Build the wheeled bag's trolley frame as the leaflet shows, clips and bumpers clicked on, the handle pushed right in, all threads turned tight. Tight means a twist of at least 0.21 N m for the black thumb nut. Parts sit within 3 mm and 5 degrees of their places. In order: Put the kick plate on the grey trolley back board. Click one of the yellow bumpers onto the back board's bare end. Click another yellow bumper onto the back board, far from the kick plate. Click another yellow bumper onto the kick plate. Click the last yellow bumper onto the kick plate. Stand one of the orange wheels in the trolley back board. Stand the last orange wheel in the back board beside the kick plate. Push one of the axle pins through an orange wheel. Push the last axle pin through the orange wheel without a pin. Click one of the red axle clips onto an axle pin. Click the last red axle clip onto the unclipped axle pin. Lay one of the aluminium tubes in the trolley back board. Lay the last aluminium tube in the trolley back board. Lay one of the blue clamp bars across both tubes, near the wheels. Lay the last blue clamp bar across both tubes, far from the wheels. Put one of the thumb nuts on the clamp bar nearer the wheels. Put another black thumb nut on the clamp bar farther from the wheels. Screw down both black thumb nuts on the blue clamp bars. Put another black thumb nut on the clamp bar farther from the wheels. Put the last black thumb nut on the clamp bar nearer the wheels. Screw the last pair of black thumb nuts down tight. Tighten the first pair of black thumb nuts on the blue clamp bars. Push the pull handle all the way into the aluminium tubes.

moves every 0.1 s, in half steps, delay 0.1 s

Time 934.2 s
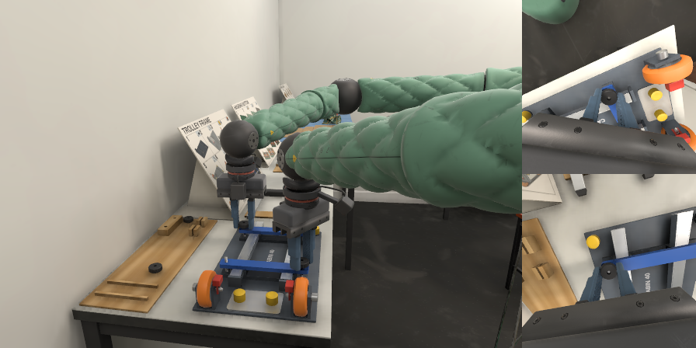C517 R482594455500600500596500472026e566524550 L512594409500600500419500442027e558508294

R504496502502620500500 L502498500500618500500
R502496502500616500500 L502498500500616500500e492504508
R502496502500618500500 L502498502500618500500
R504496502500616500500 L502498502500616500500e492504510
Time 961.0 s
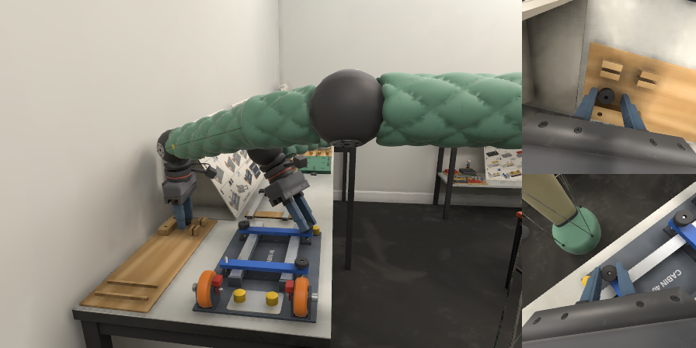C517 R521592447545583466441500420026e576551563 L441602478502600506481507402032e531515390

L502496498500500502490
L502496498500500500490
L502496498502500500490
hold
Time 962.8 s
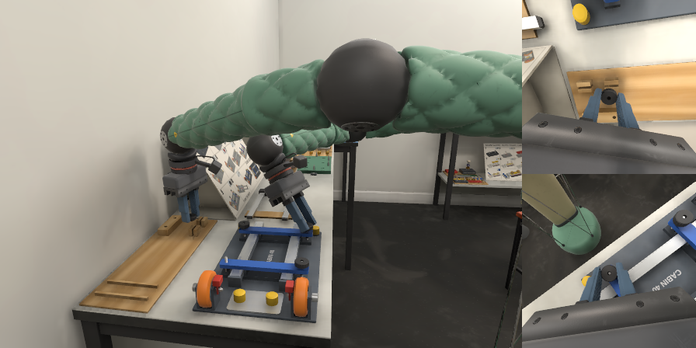C517 R521592447545583466441500420026e576551563 L449592463503600506444506418027e531505372

L557480395500588498500e512500401
L556482397500586498500e514506407
L556482397498586498500e518506411
L556482397498586498500e522502413
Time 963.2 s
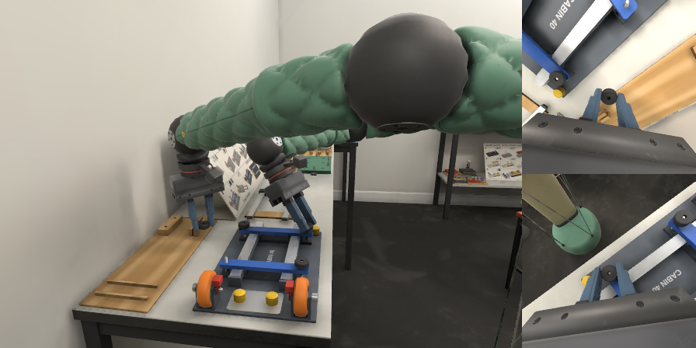C517 R521592447545583466441500420026e576551563 L461588442506600503406507466027e535502347

L556482399500584500500e524504415
L552482404500576498500e528504417
L548486412500566498500e527510427
L535500438498542498500e514514459
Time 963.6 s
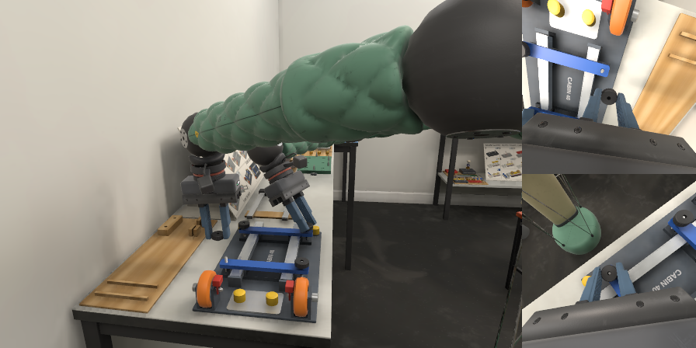C517 R521592447545583466441500420026e576551563 L471585422507600499403507522027e542499326

L520514465498522500500e503516486
L510514490
L504506498
hold
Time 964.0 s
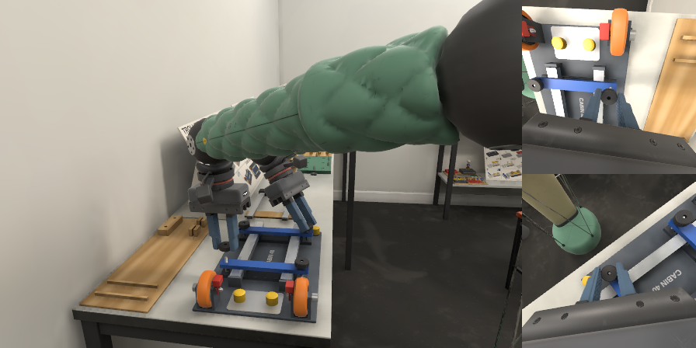C517 R521592447545583466441500420026e576551563 L475588415507600497407507536027e545500318

L502498500
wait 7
R504504498500500500510 L500500502
L500504502
L500508502
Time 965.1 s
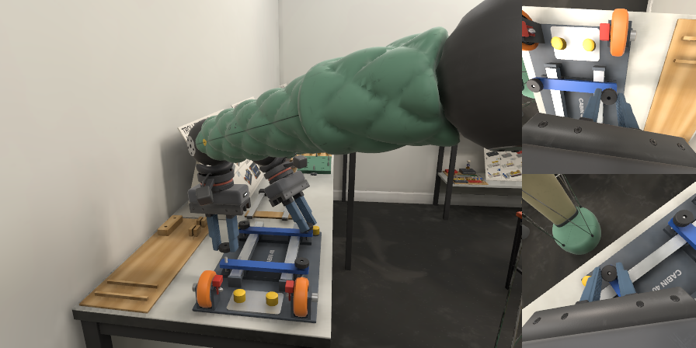C517 R521592447545583467441500419026e576551563 L475588415507600497407507536027e545501318

L502512502
L504516502
R502494504 L504518502
R500480504502500504500 L502514502
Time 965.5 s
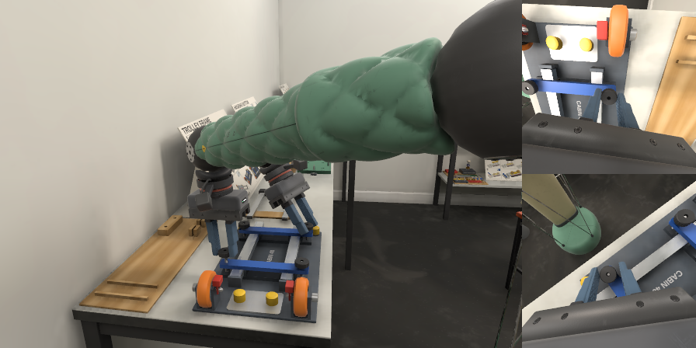C517 R521593446545583467441500419036e576551563 L474591415506600497407507536027e544502318

R498468502509500512500
R496466504521500529500
R496472504534500545500
R498488504538500552500
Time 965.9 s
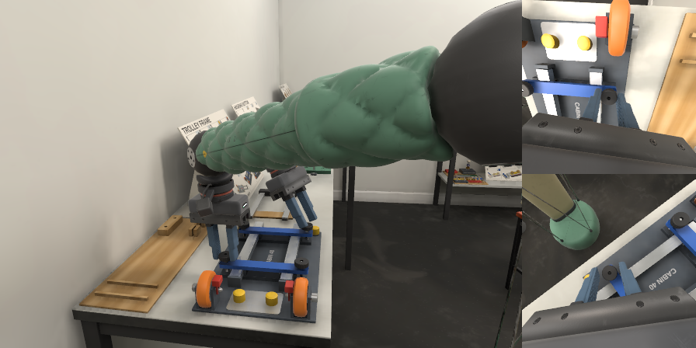C517 R521589447538589472441500420036e575545563 L474593416506600498407507536027e544503318

R500504502536500548500
R500514502528500539500
R500514504519500527500
R500510504
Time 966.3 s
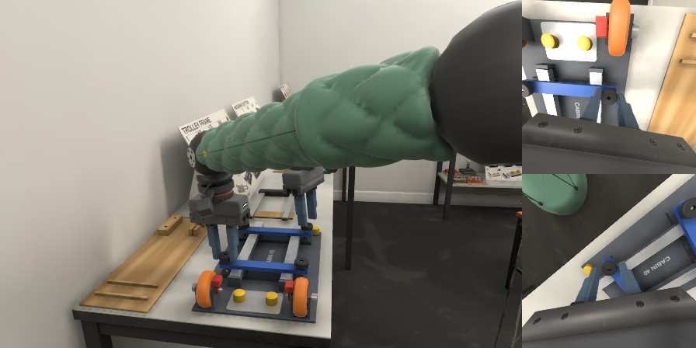C517 R520590447503600497441500420036e573532562 L474593416506600498407507536027e544503318

R500504502
R502500502
hold
hold
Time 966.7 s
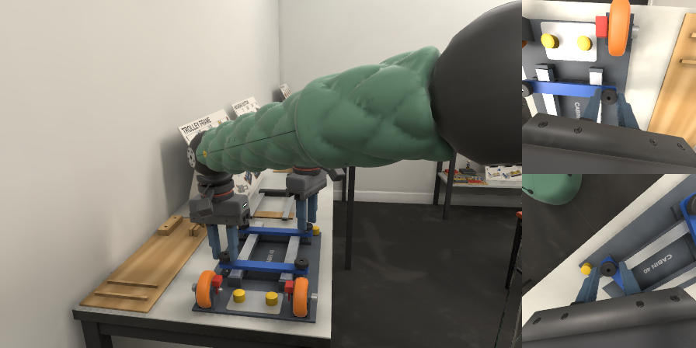C517 R520591447500600500441500420036e573532562 L474593416506600498407507536027e544503318

hold
hold
hold
R502496504
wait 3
L504496500500500498510
L504496500498500498509
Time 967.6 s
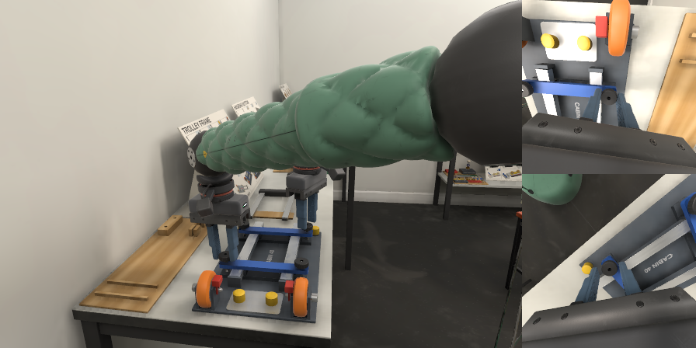C517 R520591448501600500441500420036e573532562 L474593416506600498407506536027e544503318

hold
L502496502
L502492502500500500500
L502470502502500504500
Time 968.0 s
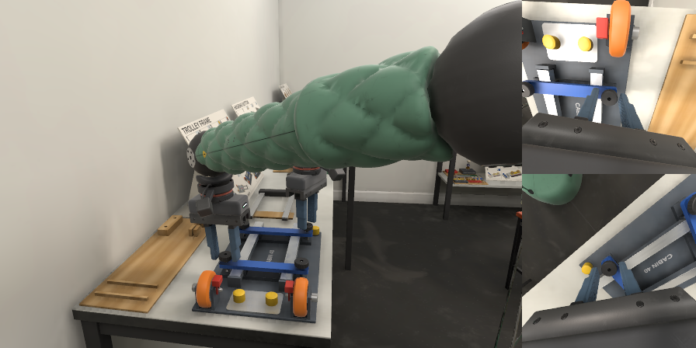C517 R520591448501600500441500420036e573532562 L475593415507600497407507536036e544503318

L500454502502500506500e500488504
L502472504502500510500
L504506504504500510500
L504520502
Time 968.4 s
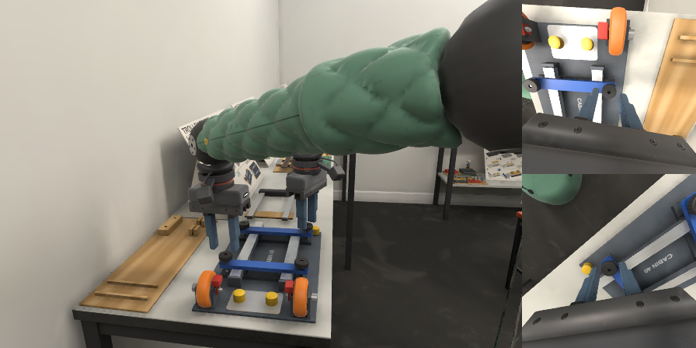C517 R520591448501600500441500420036e573532562 L474588416503600499407503536036e545500317

L500510500
hold
hold
L504496502
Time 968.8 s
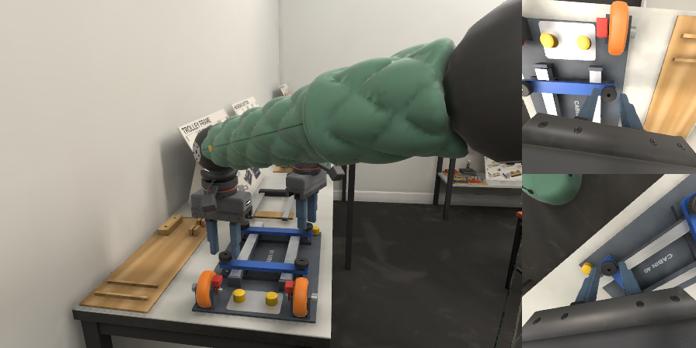C517 R520591448501600500441500420036e573532562 L474591416501600500407501536036e546502316

hold
R502498500500492502500 L502498502500494502500
R502498500500454502500 L502496500500458502500e491504516
R502498502500414500500 L502496500500418500500
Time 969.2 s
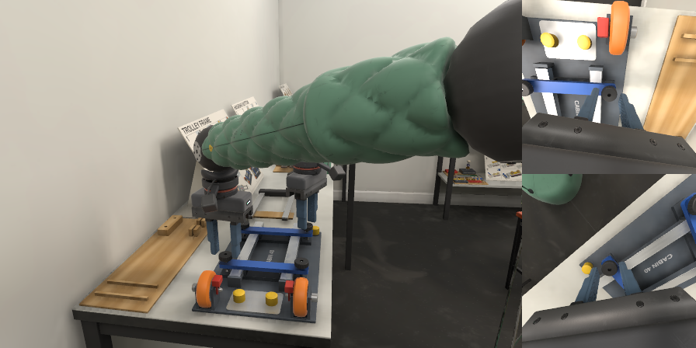C517 R520591448500600500442500418036e573532562 L474591416500600500406500535036e546502315

R502498502500392500500 L502498500500396500500e491500518
R502502502500390500500 L502504502500394500500e491498520
R502502502500386500500 L502504502500392500500
R502502502500388500500 L502502500500394500500e491502518
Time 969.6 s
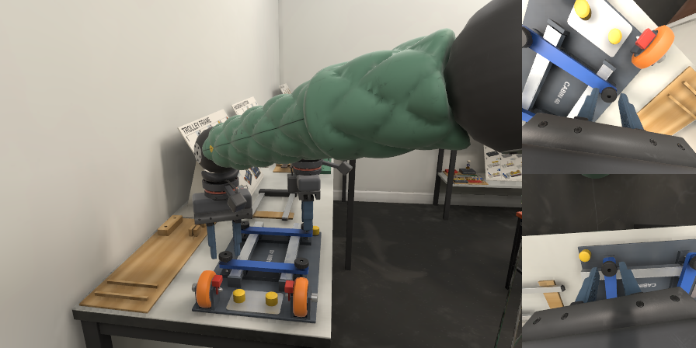C517 R520591448500600500507500400036e573531562 L474592416500600500405500470036e546500316

R502502500500388500500 L502502500500392500500
R502502500500388500500 L502502502500392500500e489494525
R502504502500386500500 L504506502500390500500
R502502504498386500500 L502502502500390500500
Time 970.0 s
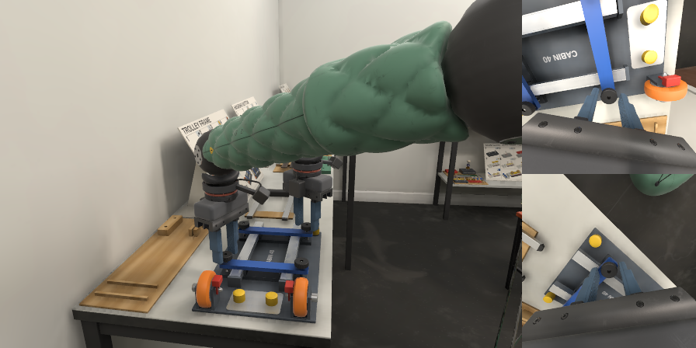C517 R520592447500600501576500435036e572530562 L474593416500600500451500413036e546498317

R504502502498390500500e498498496 L502502502500394500500e491500520
R502498500500388500500 L502498502500392500500
R502496500500386500500 L502494502500392500500e491494522
R502496502500388500500 L504498498500394500500e491494522
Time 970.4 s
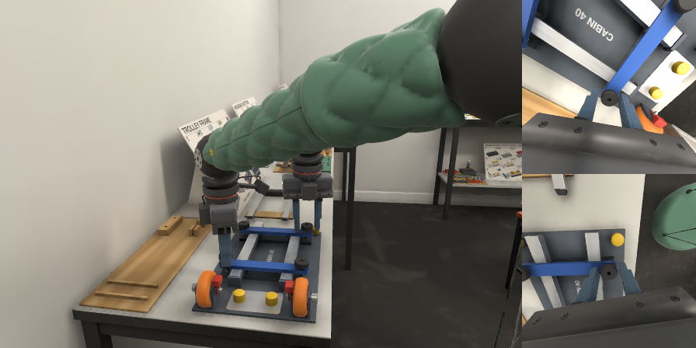C517 R520593448500600500599500510036e572528562 L474594416500600500527500404036e545495319

R504496502498388500500 L502496500500394500500
R504496502500388500500 L502496502500392500500e491494522
R502498502500388500500 L502496502500392500500
R502498500500390500500 L502496502500394500500e491490526
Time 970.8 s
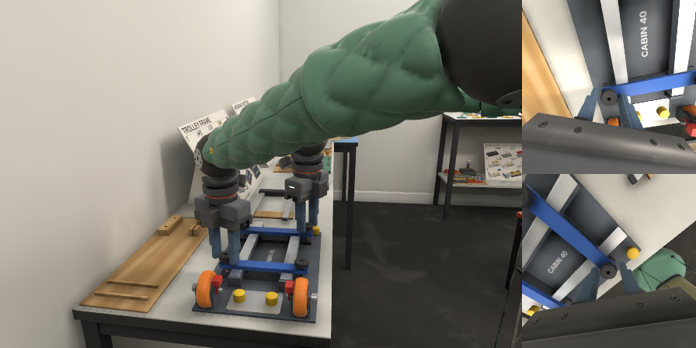C517 R520593448500600500562500579036e572527562 L474594416500600500586500449036e545492320

R502498500500390500500 L504498500500394500500
R502496500500388500500 L502494502500400500500
R502496502500386500500 L504496500500434500500e491500520
R502498502500388500500 L502496502500474500500
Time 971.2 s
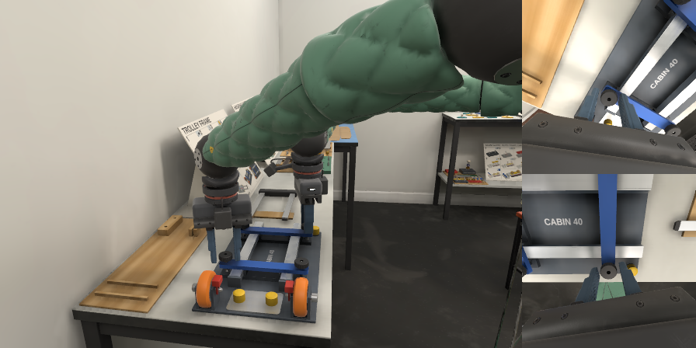C517 R520593448500600500477500597036e572526562 L474594416500600500596500528036e546487323

R502496502500388500500
R502496502500394500464e496500492 L502496502500500500464
R502496500500432500500
R502498500500472500500
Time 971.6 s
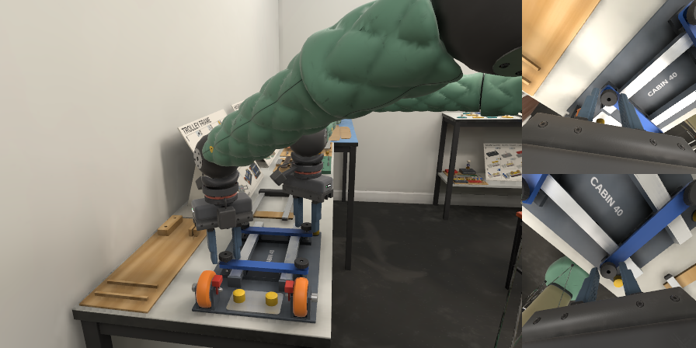C517 R520593448500600500421500561036e572525562 L474594416500600500595499532036e546487323

R502498502
R502498502500508500500 L502496500498508502500
R502498502500548500500 L502498500498546502500
R502500502500590500500 L502498502500590500500
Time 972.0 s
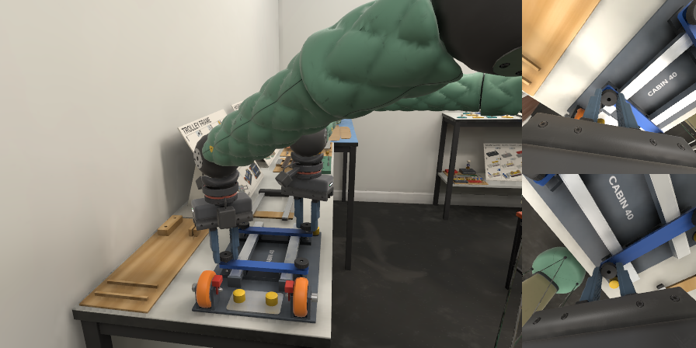C517 R520593448500600500415500552026e572524562 L474594416500600500595500531026e546487323

R502500502500610500500 L502500500500612500500e489562488
R502500502500616500500 L502500500500616500500
R502502502500618500500e498510496 L502500500500616500500
R502502502500618500500 L502500502500618500500
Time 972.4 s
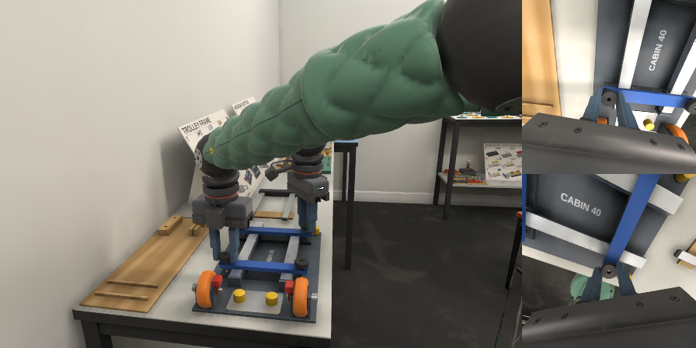C517 R520593448500600500469500595026e572526562 L474594416500600500592500461026e545494319

R502502502500620500500 L502500502500620500500e490532506
R502502502500618500500 L502500502500618500500
R502502504500618500500 L502500502500620500500e492524506
R502502504500620500500 L502500502500620500500
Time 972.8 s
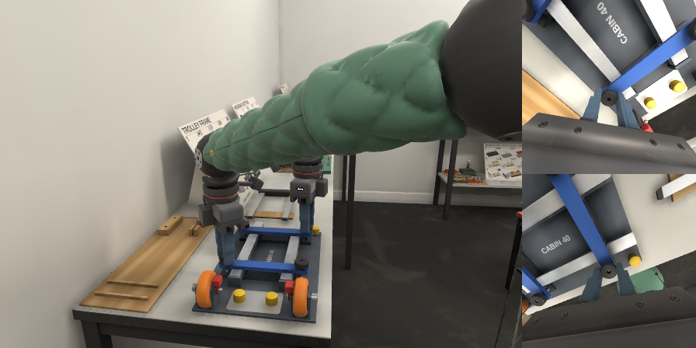C517 R520593447500600500549500587026e572526562 L474594416500600500534500406026e545499318

R502502504500620500500 L502500502500618500500e492522508
R502502504500618500500 L502500502500618500500
R502502504502616500500 L502500502500616500500e492524508
R504502504502616500500 L502500502500618500500e492524508
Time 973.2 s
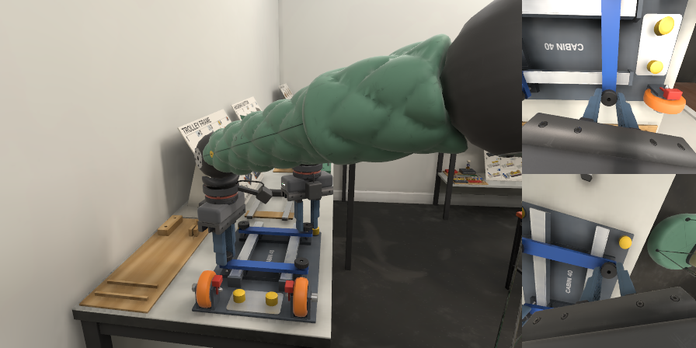C517 R520593447500600500599500510026e572529562 L474594416500600500442500418026e545502316

R504502504500616500500 L502500502500616500500e492520510
R504502504500616500500 L502500502500616500500
R504502502500616500500 L502500502500616500500e494522506
R504502502502620500500 L502500500500620500500
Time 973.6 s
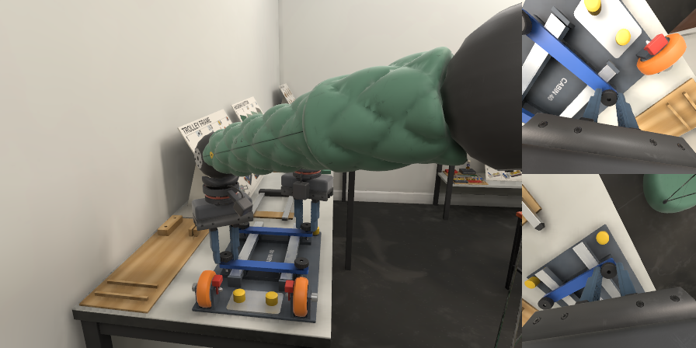C517 R520593448500600500582500442026e573530562 L474594416500600500403500477026e545504316

R504502502502618500500 L502500500500618500500e492518510
R504502502500616500500 L502500502500616500500
R504502502500616500500e498516494 L502500502500616500500e492520510
R504502502500620498500 L502500502500618500500e494518508
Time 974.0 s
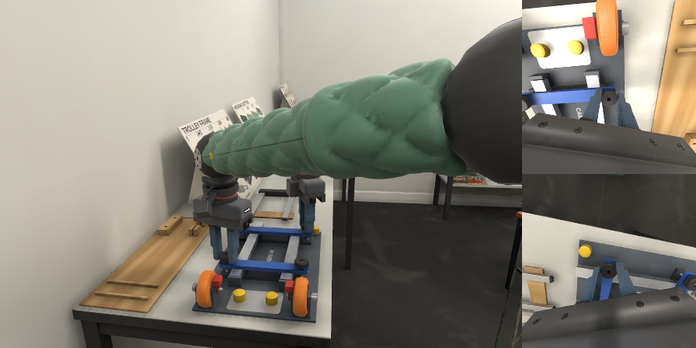C517 R520593448500600500512500401026e573532562 L474594416500600500418500557026e545506315

R504502502500618498500 L502500502500618500500
R504502502500620500500 L502500502500620500500e494518508
R504502500500618500500 L504500500500618500500
R504502500500616500500 L504500500500616500500e494516508
